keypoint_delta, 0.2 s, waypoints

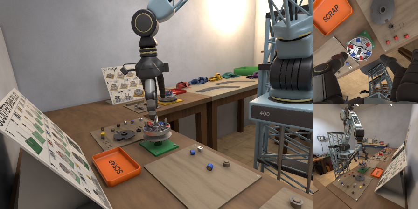R -27 181 652, 0 100 -1, 6 1 100, 94, tips 0 -65 176, 30 125 157, 0 52 178, -30 125 157. Base. Camera 321, -2 26 97, 100 9 0

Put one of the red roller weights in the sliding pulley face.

R490500539483501536517499468t500514500i500500500m500481483r500499500 B500500500
